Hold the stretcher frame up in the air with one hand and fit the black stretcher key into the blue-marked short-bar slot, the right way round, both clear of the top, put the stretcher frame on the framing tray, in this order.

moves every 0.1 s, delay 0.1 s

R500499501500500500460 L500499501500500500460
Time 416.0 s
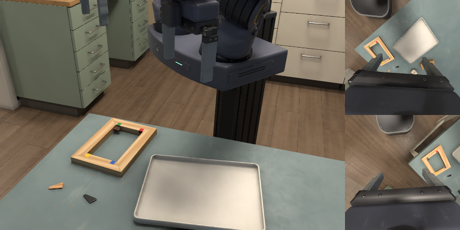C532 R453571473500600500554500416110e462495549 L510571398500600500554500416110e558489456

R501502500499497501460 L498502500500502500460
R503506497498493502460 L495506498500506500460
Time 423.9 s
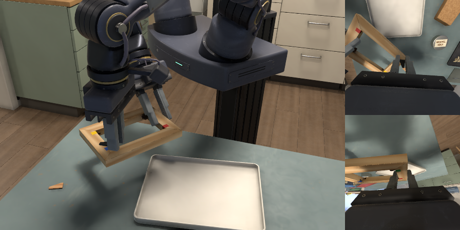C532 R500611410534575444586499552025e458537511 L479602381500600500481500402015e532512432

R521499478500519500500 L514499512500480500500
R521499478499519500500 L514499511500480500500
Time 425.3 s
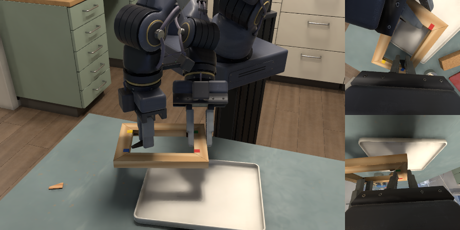C532 R518610391500576435600500499025e500536500 L491608389500600500538500408015e536505437

L499503500
L499507499500499500500
L499506499
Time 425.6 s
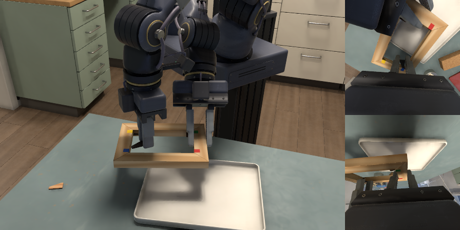C532 R518610391500576435600500499025e500536500 L491608389500600500538500408015e536506436

L500502500
L500500501
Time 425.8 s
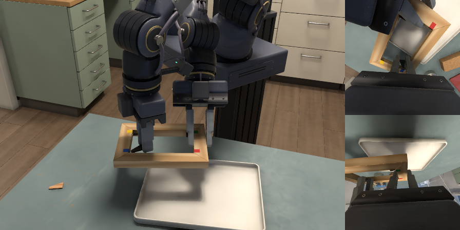C532 R518611390500576435600500499025e500536500 L490610389500600500539500408015e535507436

hold
hold
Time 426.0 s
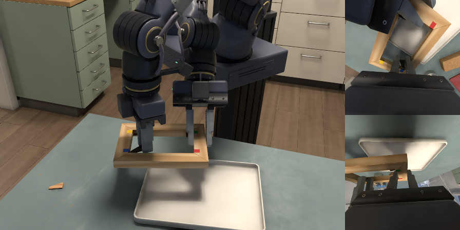C532 R518610391500576435600500499025e500536500 L490610389500600500539500408015e535507435

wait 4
L500498501
L499498500
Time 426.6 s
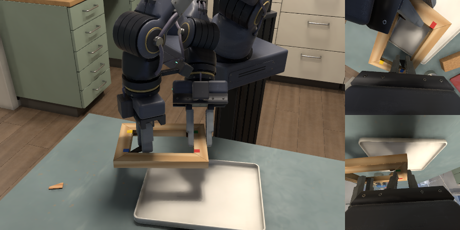C532 R518610391500576435600500499025e500536500 L490610389500600500539500408015e535507435

L497499499
L497500499
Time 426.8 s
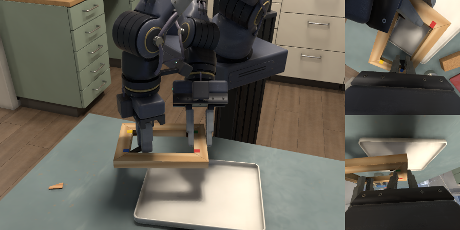C532 R518610391500576435600500499025e500536500 L490610388500600500539500408015e535507435

L496499500
L496499501
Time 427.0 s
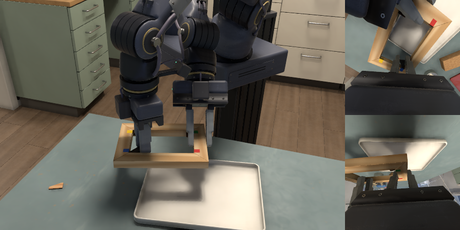C532 R518611391500576435600500499025e500536500 L489610388500600500539500408015e534508435

L496499501
L496499501
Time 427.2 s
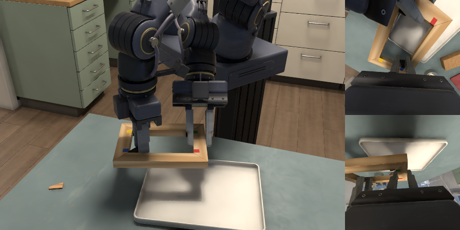C532 R517611391500576435600500499025e500536500 L488610388501600500539500408015e534508435

L496498501
L498498501
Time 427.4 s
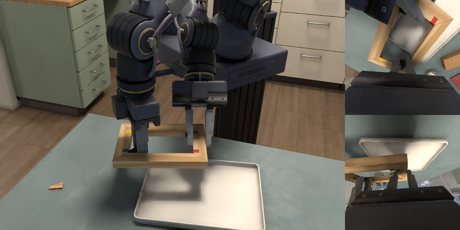C532 R517611390499576435600500499025e500536500 L488610388501600500539500408015e533508435

L500499501
L502499501
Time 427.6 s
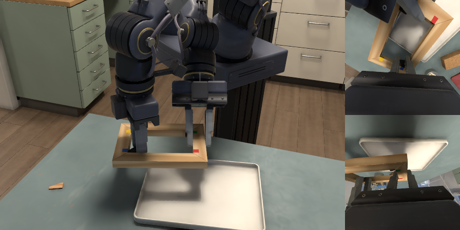C532 R517611390500576435600500499025e500536500 L488610388501600500539500408015e533508435

hold
hold
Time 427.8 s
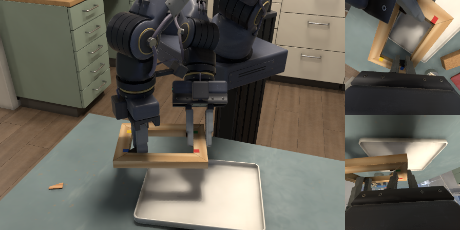C532 R518611390500576435600500499025e500536500 L488610388501600500539500408015e533508435

hold
L500499502500500500510
L500499502500500500504
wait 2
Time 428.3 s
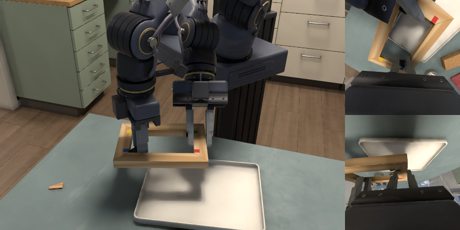C532 R518611391500576435600500499025e500536500 L488610388501600500539500408015e534508435

hold
hold
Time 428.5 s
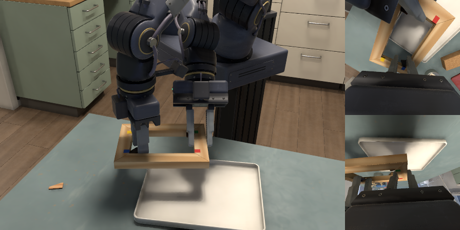C532 R518610390500576434600499500025e500536500 L488610388501600501539500408023e534508435

L501499501
L503499502
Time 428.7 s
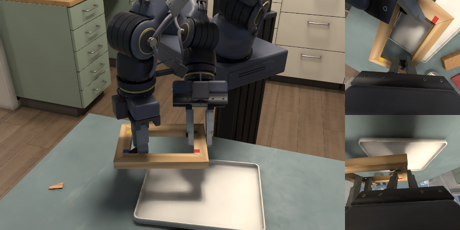C532 R518611390500576435600499499025e500536500 L488610388501600501539500408019e534508435

L504501503
L505502503
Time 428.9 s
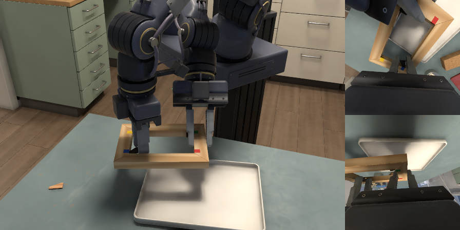C532 R518611391500576435600499499025e500536500 L489610388501600501539500408019e534508435

L504503503
hold
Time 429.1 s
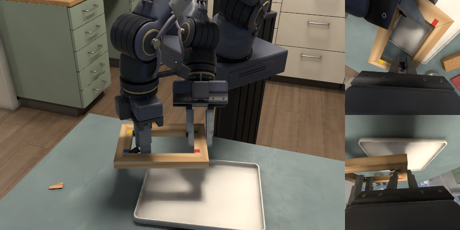C532 R518610391500576435600500499025e500536500 L490611388500600500539500408019e534508435

hold
hold
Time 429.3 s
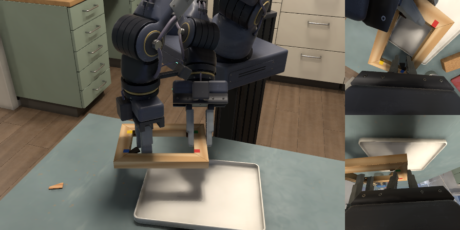C532 R518610391500576435600500499025e500536500 L490612389501600500539500408019e534508435

L500499502500500500481
hold
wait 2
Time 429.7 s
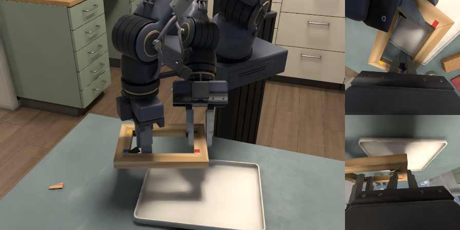C532 R518610391500576435600500499025e500536500 L490612389501600501539500408005e534508435

hold
hold
